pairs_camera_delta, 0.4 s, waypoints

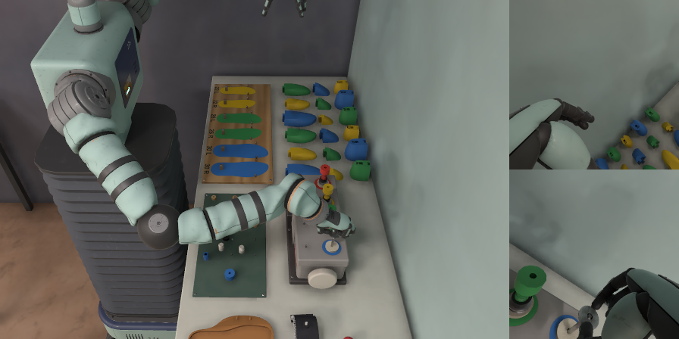R 194 159 1079, 6 60 79, 98 11 -15, 11, tips 15 22 91, 15 54 92, 5 38 54. L 75 -416 1183, 0 72 70, -100 -1 1, 81, tips 13 10 103, 18 -89 104, 3 -90 105. Base. Camera 1873, 0 -72 -70

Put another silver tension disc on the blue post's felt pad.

R: position x=+0 y=+14 z=+14 grip=-11 thumb thumb_x=+0 thumb_y=+3 thumb_z=-2 index index_x=+1 index_y=-5 index_z=-2 middle middle_x=+0 middle_y=-1 middle_z=+1 | L: position x=+0 y=+0 z=+0 rotation rx=-0.1 ry=+0.0 rz=+0.0 | base forward=+0 left=+0 turn_left=+0.0
